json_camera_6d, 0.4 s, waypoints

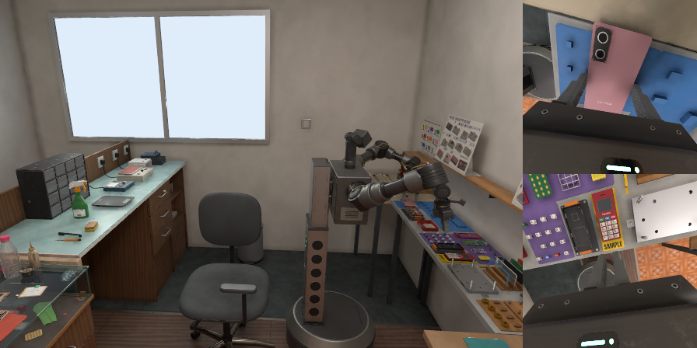R 900 268 1669, 25 93 27, -7 29 -95, 13. L 1037 195 2398, 0 96 29, 100 2 -8, 75. Base. Camera 1754, 0 -96 -29
{"right": {"position": [0.900, 0.268, 1.669], "rotation": [0.965, -0.223, -0.142, -0.072, 0.293, -0.953], "gripper": 0.013}, "left": {"position": [1.037, 0.195, 2.398], "rotation": [0.080, -0.287, 0.955, 0.997, 0.023, -0.076], "gripper": 0.075}, "base": [0.000, 0.000, 0.000]}

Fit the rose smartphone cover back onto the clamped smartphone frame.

{"right": {"position": [0.900, 0.268, 1.669], "rotation": [0.964, -0.223, -0.142, -0.072, 0.294, -0.953], "gripper": 0.013}, "left": {"position": [1.031, 0.174, 2.372], "rotation": [0.081, -0.287, 0.955, 0.997, 0.023, -0.077], "gripper": 0.065}, "base": [0.000, 0.000, 0.000]}
